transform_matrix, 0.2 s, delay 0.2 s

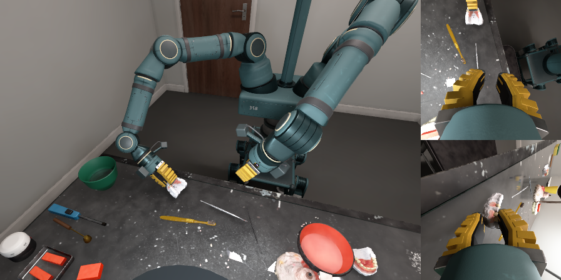R 586 -351 32, 12 74 -66, 10 66 75, 22. L 598 -80 190, -18 -45 -87, -92 39 -1, 23. Camera 993 -53 618, -73 -24 -64, -30 95 -2
right matrix: -0.987 0.105 0.121 0.586 0.160 0.655 0.738 -0.351 -0.002 0.748 -0.664 0.032; gripper: 0.022
left matrix: -0.346 -0.921 -0.180 0.598 -0.804 0.390 -0.450 -0.080 0.484 -0.011 -0.875 0.190; gripper: 0.023

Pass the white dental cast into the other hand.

right matrix: -0.987 0.106 0.121 0.586 0.161 0.656 0.737 -0.351 -0.001 0.747 -0.665 0.036; gripper: 0.062
left matrix: -0.346 -0.921 -0.180 0.598 -0.804 0.390 -0.449 -0.080 0.484 -0.010 -0.875 0.190; gripper: 0.021
